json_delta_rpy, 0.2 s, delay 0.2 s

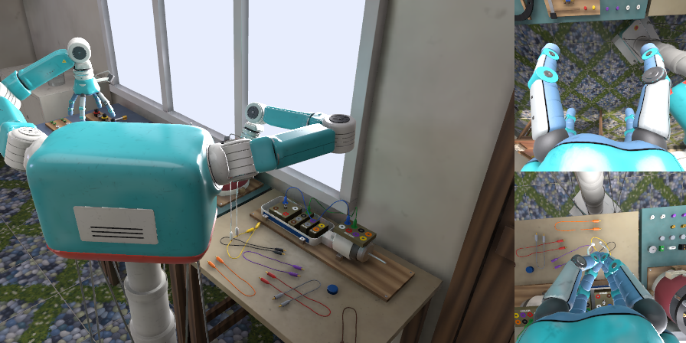R 299 -246 319, -29 31 -90, 95 1 -30, 0, tips 0 -6 124, 3 0 126, 0 8 124, -3 0 122. L 406 259 474, 1 0 -100, 0 -100 0, 126, tips 0 73 123, 73 0 123, 0 -73 123, -73 0 123. Base. Camera -930 -368 1046, 86 4 -50, 5 -100 2

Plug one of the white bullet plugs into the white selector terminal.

{"right": {"position": {"x": 8.9, "y": 25.1, "z": -6.6}}}
